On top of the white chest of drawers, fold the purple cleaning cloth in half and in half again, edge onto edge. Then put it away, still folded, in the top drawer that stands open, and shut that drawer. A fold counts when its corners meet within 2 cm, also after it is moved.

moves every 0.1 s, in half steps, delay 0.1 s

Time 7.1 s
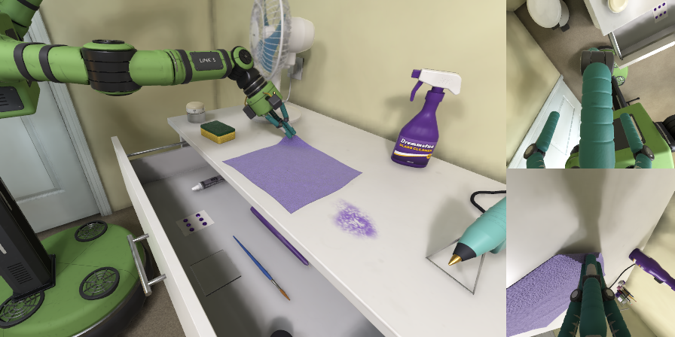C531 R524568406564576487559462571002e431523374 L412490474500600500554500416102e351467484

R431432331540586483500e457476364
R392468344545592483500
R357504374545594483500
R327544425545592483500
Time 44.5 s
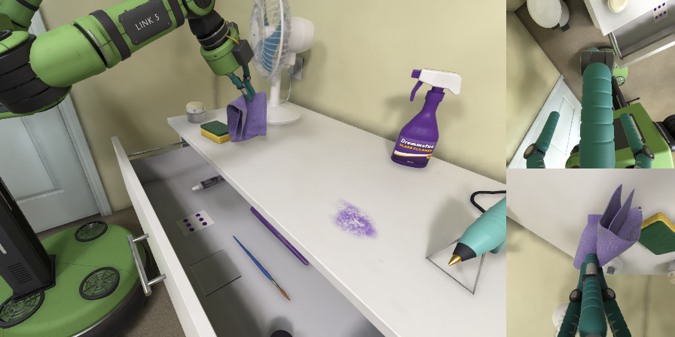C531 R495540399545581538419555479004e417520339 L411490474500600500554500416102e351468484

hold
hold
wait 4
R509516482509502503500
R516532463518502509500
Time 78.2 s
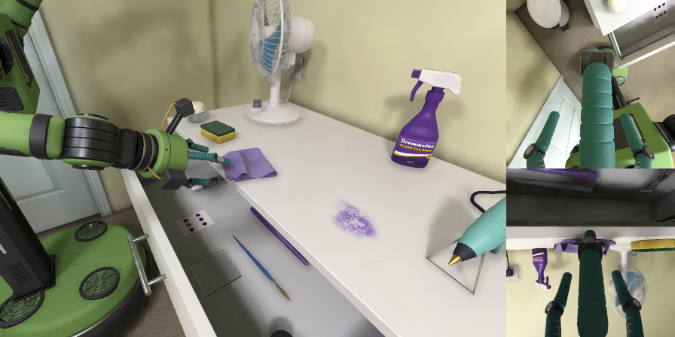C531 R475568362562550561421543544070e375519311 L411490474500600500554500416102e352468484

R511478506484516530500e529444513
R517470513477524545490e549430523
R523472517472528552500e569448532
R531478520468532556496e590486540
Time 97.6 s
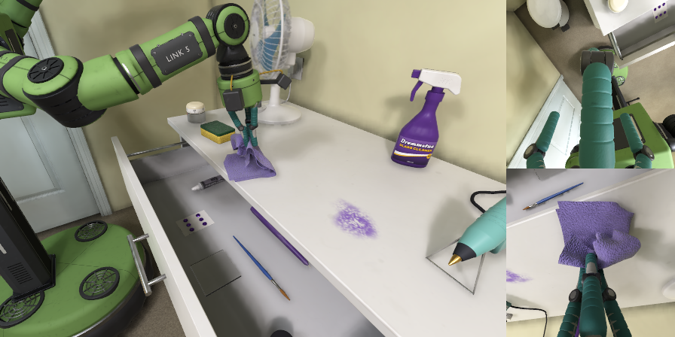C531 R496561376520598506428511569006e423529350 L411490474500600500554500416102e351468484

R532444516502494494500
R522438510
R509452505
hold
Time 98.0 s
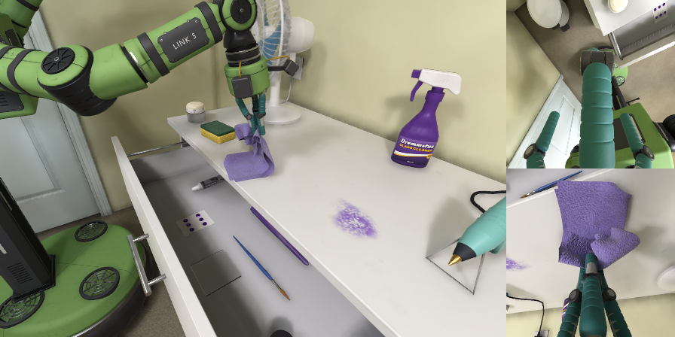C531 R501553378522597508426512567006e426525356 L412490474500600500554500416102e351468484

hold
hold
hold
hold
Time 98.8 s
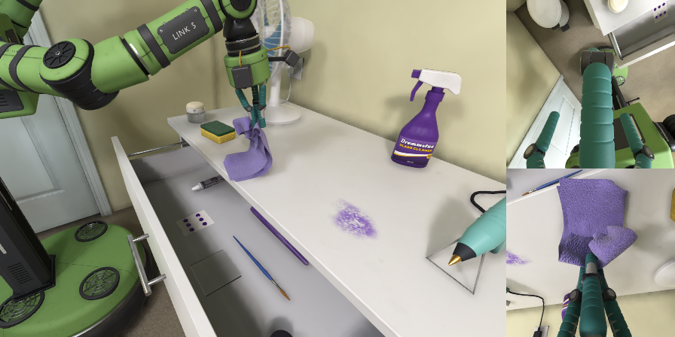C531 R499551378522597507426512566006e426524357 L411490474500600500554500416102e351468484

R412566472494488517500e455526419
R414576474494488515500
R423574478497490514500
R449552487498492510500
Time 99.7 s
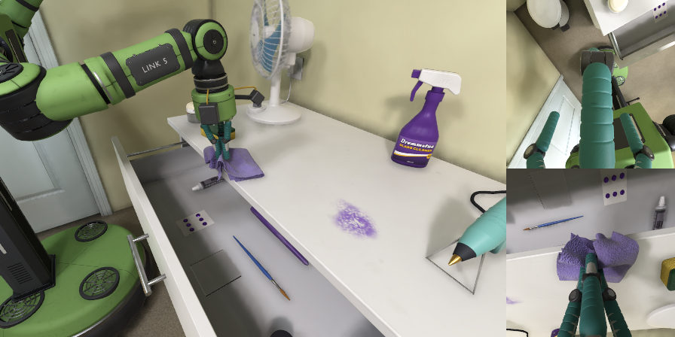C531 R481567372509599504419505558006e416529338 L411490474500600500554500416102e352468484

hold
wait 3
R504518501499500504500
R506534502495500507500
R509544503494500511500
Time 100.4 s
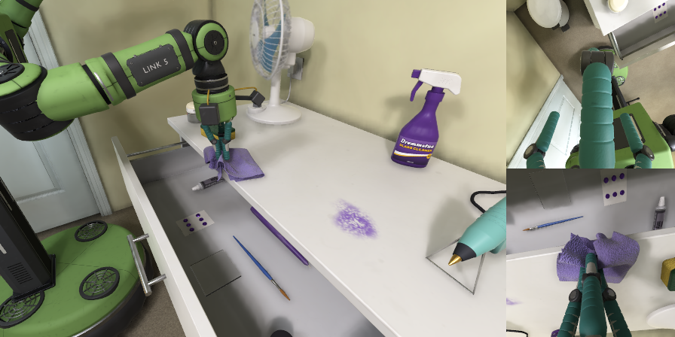C531 R481567372509599504419505558006e416529338 L411490474500600500554500416102e352468484

R509538503495500509516
R503526503497500507500
R494514500499500504536
R489506496
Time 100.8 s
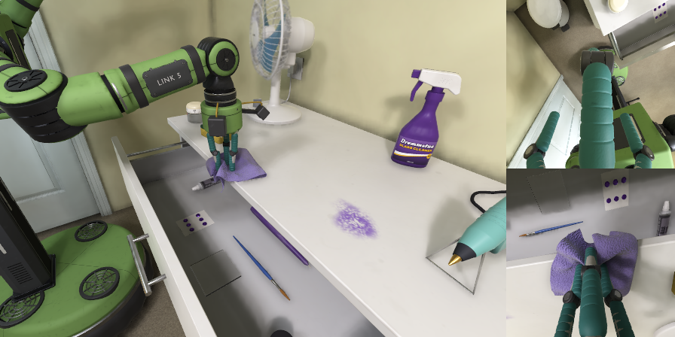C531 R482574373503600502419502558023e418532342 L412490474500600500554500416102e352468484

R488504493500500500532
R489506494
R494508498
R507506505
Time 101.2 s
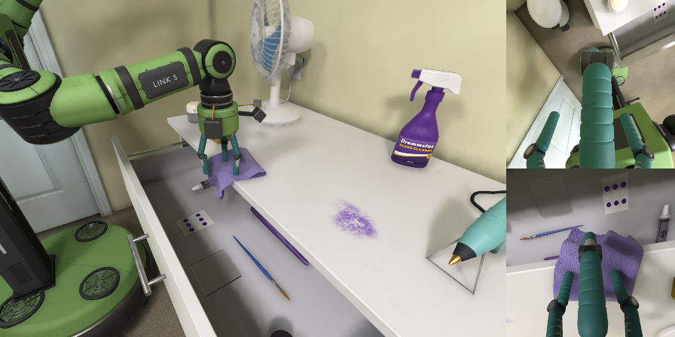C531 R480575372503600501418502558065e417532341 L411490474500600500554500416102e352468484

R520504510
R531504514
R535504515
R526504512
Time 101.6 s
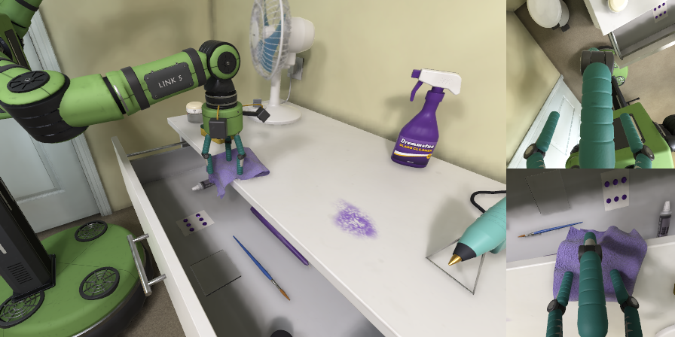C531 R483576373503600502419501558065e419533343 L411490474500600500554500416102e352468484

hold
hold
hold
hold
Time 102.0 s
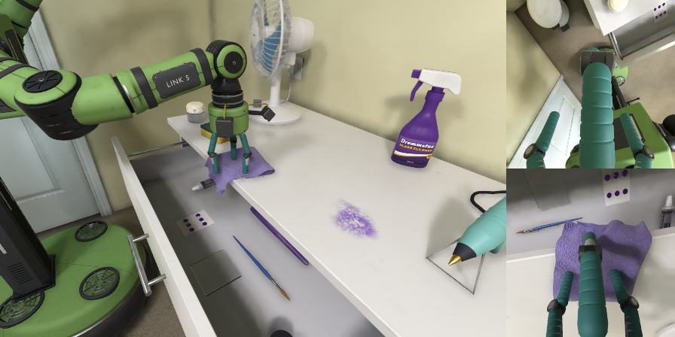C531 R485576374503600502418502558065e421533347 L411490474500600500554500416102e352468484

hold
hold
hold
R500502500500498500500
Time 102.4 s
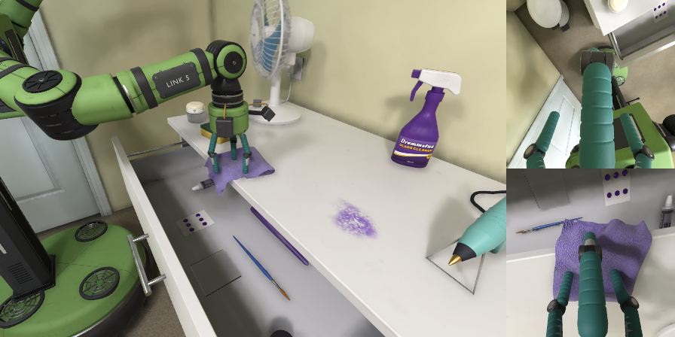C531 R485576374503600502418502558065e421533347 L411490474500600500554500416102e352468484

R502502505499488504500
R505502508498476506500
R510502514495468507500
R511502517496466505500
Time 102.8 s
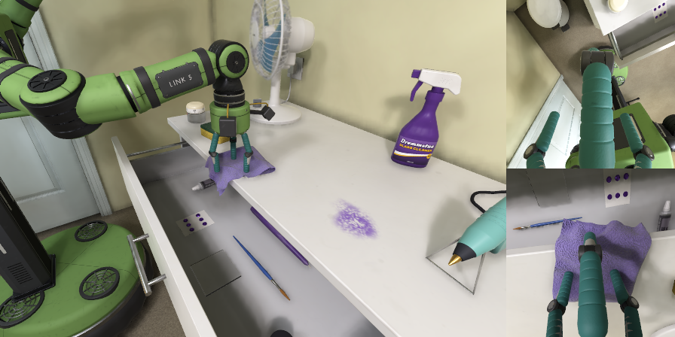C531 R486576375501600501414500551065e422533348 L411490474500600500554500416102e352468484

R511502517496466505500
R510502514497466503500
R507502509497476501500
hold
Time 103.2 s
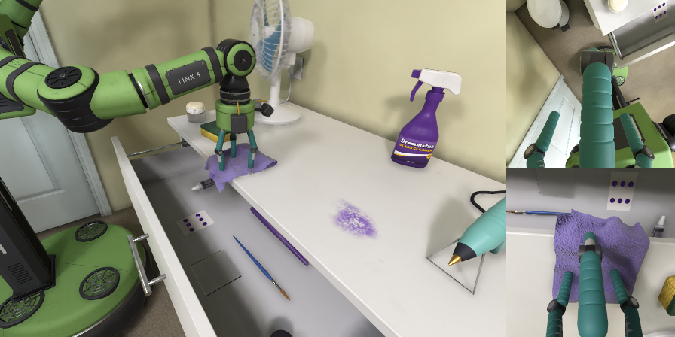C531 R488575378499600499406499533065e424533353 L411490474500600500554500416102e352468484

hold
hold
hold
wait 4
R493480495504488489507
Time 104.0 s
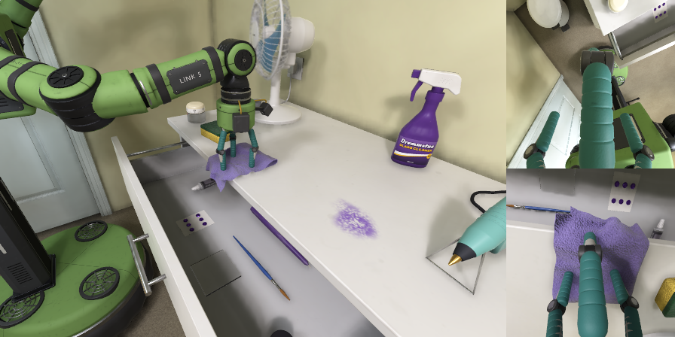C531 R488575378499600499405500530065e425533354 L411490474500600500554500416102e352468484

R485458488508476473512
R472454477510460455500
R460468470512452445504
R451486471514444439500
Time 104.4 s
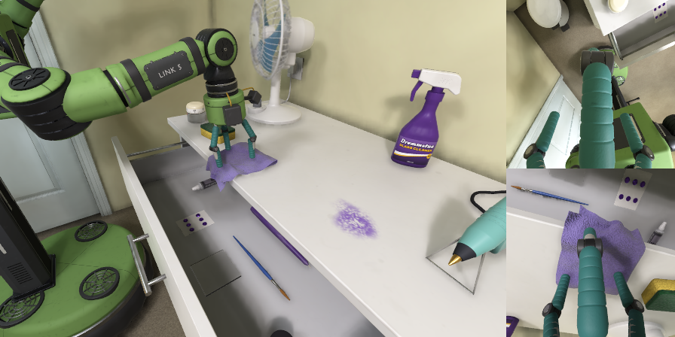C531 R486570377512599503402512519077e419532344 L412490474500600500554500416102e352468484

R452494475517442438503e359378368
R453506478517442438500e361370403
R455516477518444441500e378392437
R462528477516450446500e404430460
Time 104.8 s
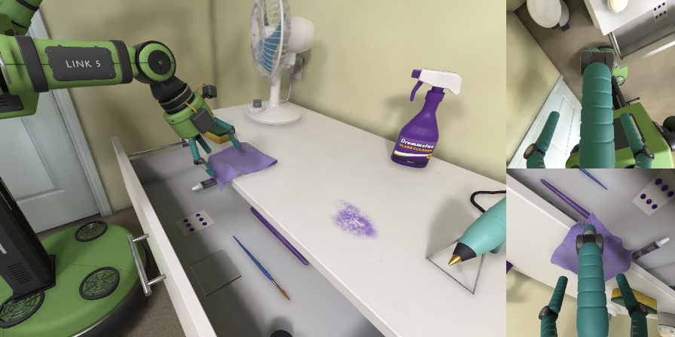C531 R477569372547585522415551486085e397515320 L411490474500600500554500416102e352468484

R472532479515458454500
R478532483512464457500
R485530484510470463500e457534478
R487526484507474469500e458560476
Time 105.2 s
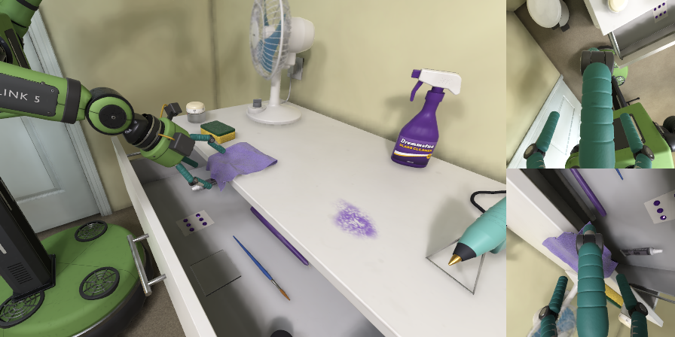C531 R472574369559570541435571473085e383506315 L411490474500600500554500416102e351468484

R488524487506476472500
R487526489505478476500
R488526493505478476500e456594488
R490520498503482480500e468574494
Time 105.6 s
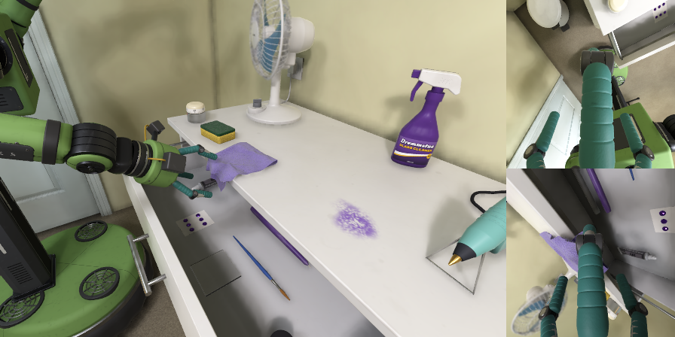C531 R470579366564555554455583468085e375518311 L411490474500600500554500416102e351468484

Re484540498
hold
hold
hold
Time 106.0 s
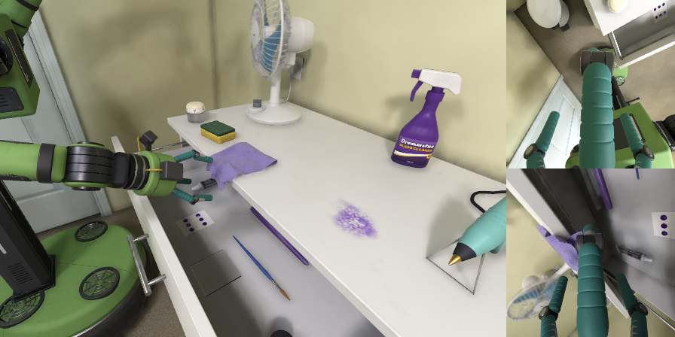C531 R469581366564550558463587466085e371527310 L411490474500600500554500416102e351468484

R511496489523516524489
R521492478548532548477
R531486469567546568500
R531484469570548571479e528494506
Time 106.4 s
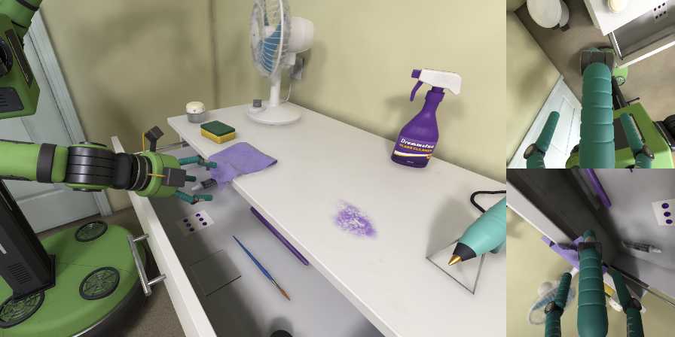C531 R470580364563550559452585479071e372526310 L411490474500600500554500416102e351468484

R531484469570548571500e523506507 Le500500500
R532484471567546568500e521516508
R538486489546534547500e528514510
R543490510e542504514
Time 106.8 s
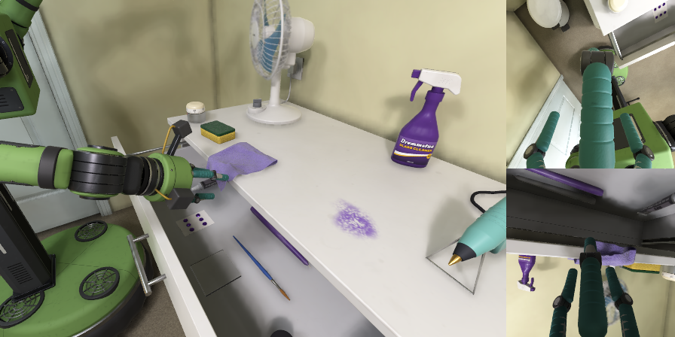C531 R476577358558550564420550533050e377526311 L411490474500600500554500416102e352468484

R545494529506506507500
R539496532500502500484
R524496522500500500500
R508496507
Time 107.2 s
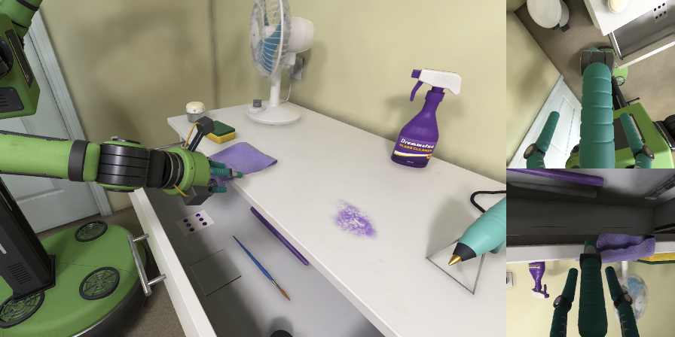C531 R484576362558550564419543540041e384527314 L412490474500600500554500416102e351468484

hold
R497498497
hold
hold
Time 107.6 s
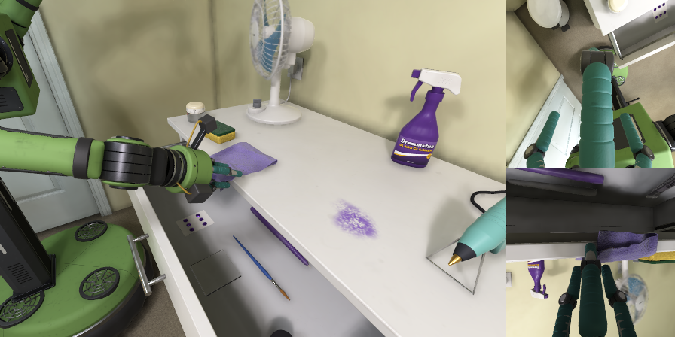C531 R484576363558550564419543540034e385526314 L411490474500600500554500416102e351468484

hold
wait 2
R498498499500500500486
R494498498500500500475
hold
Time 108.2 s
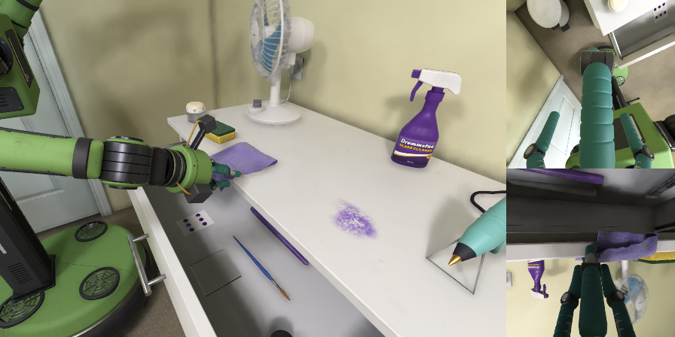C531 R484576363558550564419543540020e385526314 L411490474500600500554500416102e351468484

R495500496500500500495
R499502497
hold
R500502500
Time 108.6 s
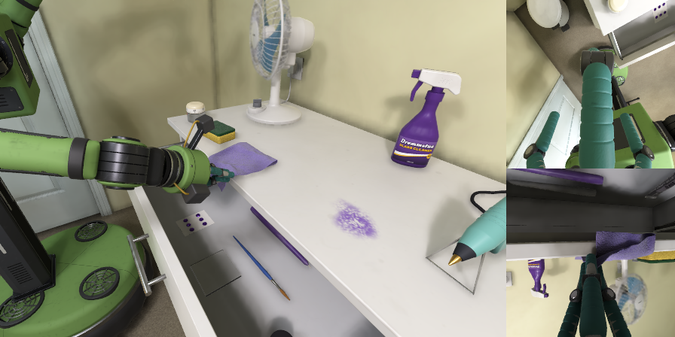C531 R483576362558550564419543540004e384526314 L411490474500600500554500416102e351468484

R500498500
R499486502
R497478501
R483484494
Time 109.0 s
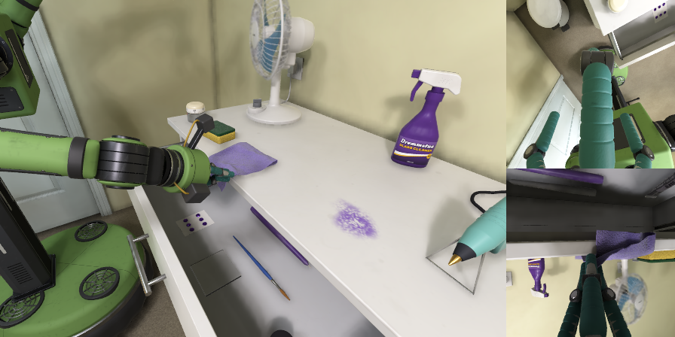C531 R483574362558550564419543540004e384526314 L411490474500600500554500416102e351468484

R471500487
R471520487
R483530494
R496524499
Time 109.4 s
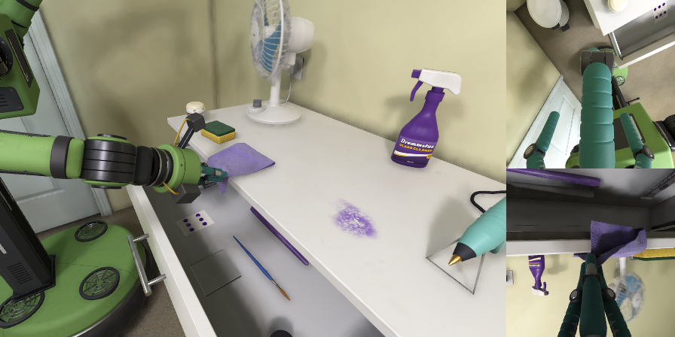C531 R479574361558550564419543540004e380526312 L411490474500600500554500416102e351468484

R502514501
hold
hold
hold
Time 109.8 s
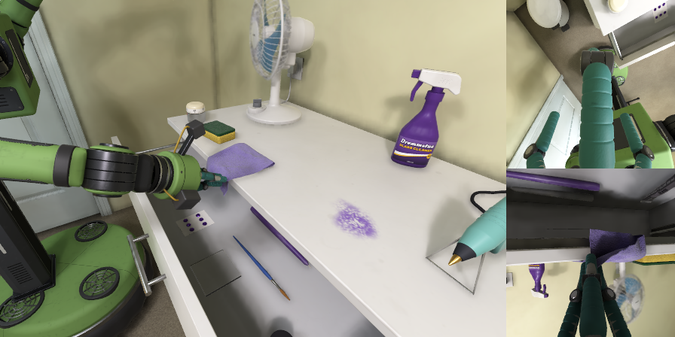C531 R479577361558550564419543540004e380527312 L411490474500600500554500416102e351468484

hold
hold
hold
R501492503500500500518
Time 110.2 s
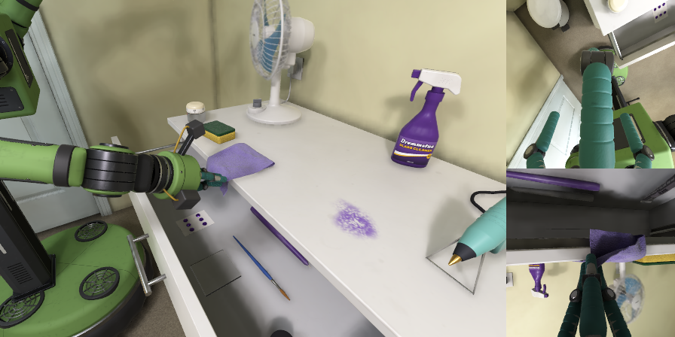C531 R479577360558550564419543540004e380527312 L411490474500600500554500416102e351468484

R501486503500500500531
R494488493
R482496480500500500515
R470500472
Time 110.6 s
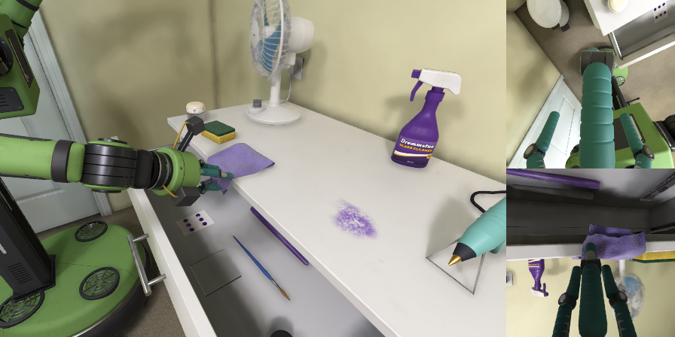C531 R478576360558550564419543540038e380526312 L411490474500600500554500416102e351468484

R466492477499498497503
R479476494485490490500
R494460515467480479509
R513454539450468468500
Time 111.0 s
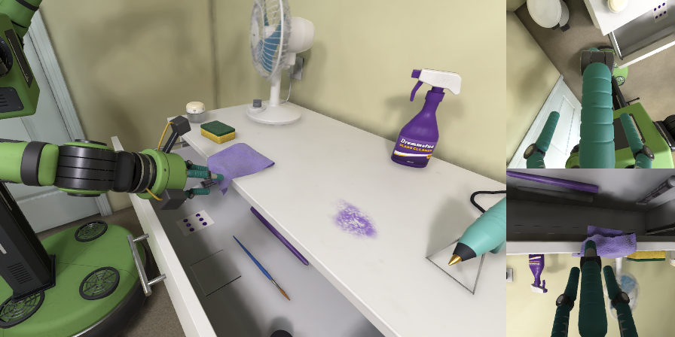C531 R474573357558551563419547535044e374526311 L411490474500600500554500416102e351468484

R522458555440462461508
R529464566435458457500
R535472571433458456500
R550486578438462460500
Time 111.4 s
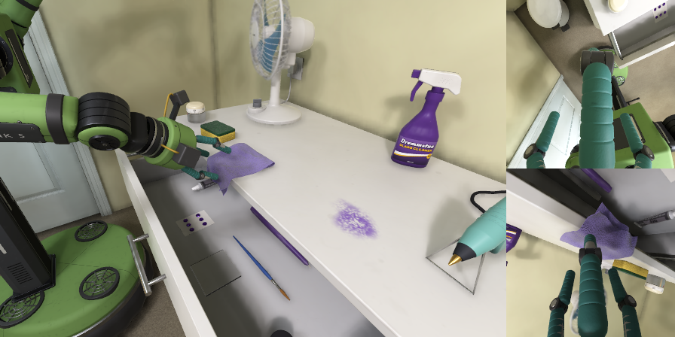C531 R477566366557559556430571497059e378521312 L411490474500600500554500416102e351468484

R561504583449468466500
R558524568464478476500
R543536546478486485500
R522536521
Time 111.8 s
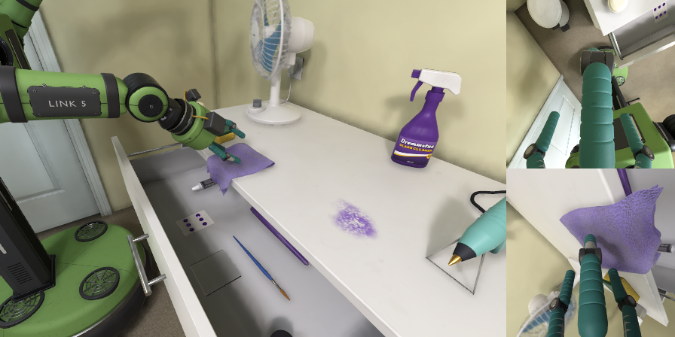C531 R487567379559564549448577463059e391519317 L412490474500600500554500416102e351468484

R506528507
R502514501
hold
R507504505500496500500
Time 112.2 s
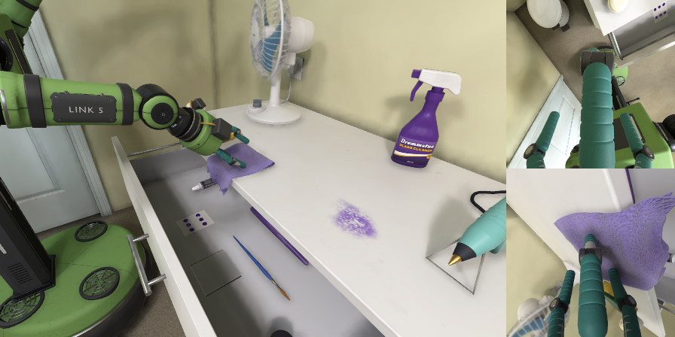C531 R489572381560564548450577460059e395520319 L411490474500600500554500416102e351468484

R514504509500490500500
R518504515500486500500
R519502518500486500500
R511500515
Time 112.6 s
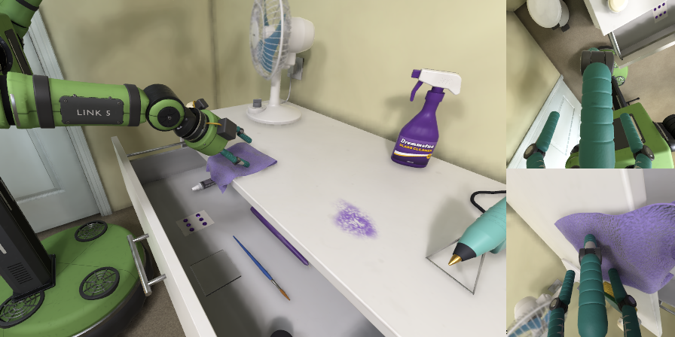C531 R491572383557564551453577457059e398521321 L411490474500600500554500416102e351468484

R504494506500496500503
R486480493503500499500
R466466477504500495506
R438468455511502489500e420486451
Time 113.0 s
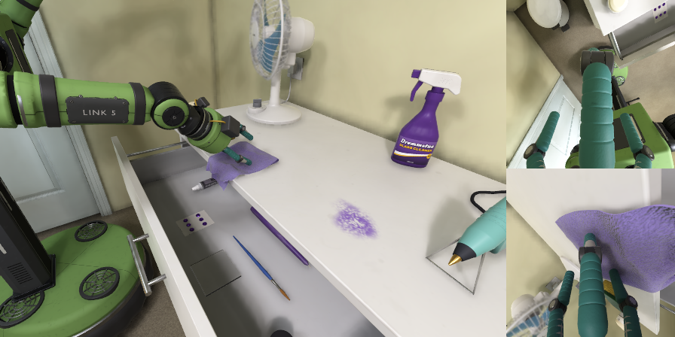C531 R491570383556564553454577456065e399521321 L412490474500600500554500416102e351468484

R414482438514502484504e391494442
R404510430517502483500
R412536433516502485500
R433572450
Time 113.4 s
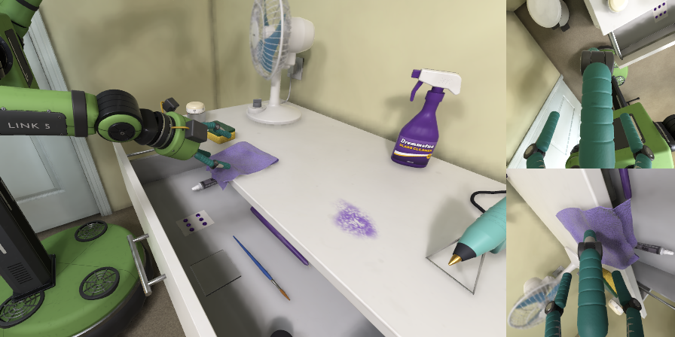C531 R477568373562554557461584463071e382520313 L411490474500600500554500416102e351468484

R458596465506500496500
R478578483
R493544491
hold
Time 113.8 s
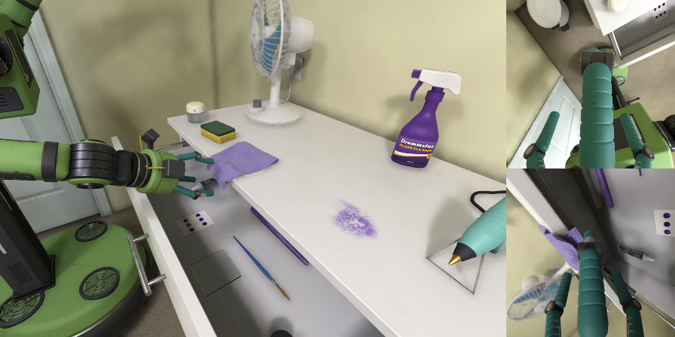C531 R469581367564549559463587467071e372528310 L412490474500600500554500416102e351468484

R498502499
hold
R503502503500500500531
R522516517
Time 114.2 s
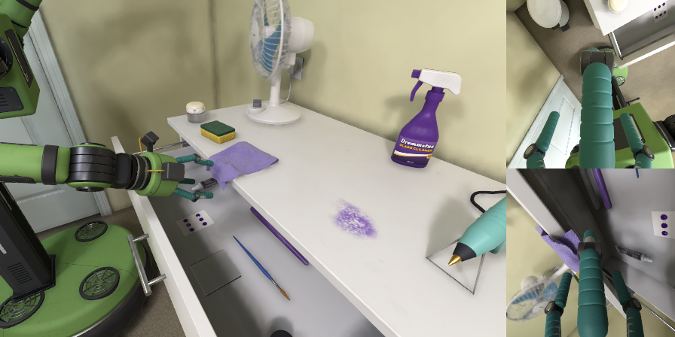C531 R469582367564550559463587466071e371529310 L411490474500600500554500416102e351468484

R539528532
R554528544
R556518544
R549508542
